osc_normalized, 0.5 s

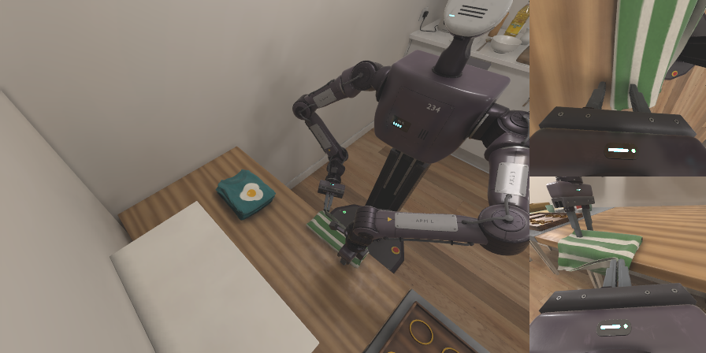R 340 -109 810, 85 48 -20, 49 -87 0, 2. L 456 83 814, -6 -2 -100, -100 -2 6, 43. Base. Camera 931 190 1725, -42 -51 -75, -75 66 -3

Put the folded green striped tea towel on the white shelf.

[0.000, 0.000, 0.000, 0.000, 0.000, 0.000, 1.00, 0.001, -0.002, -0.001, 0.000, 0.007, -0.001, 0.52, 0.000, 0.000, 0.000]
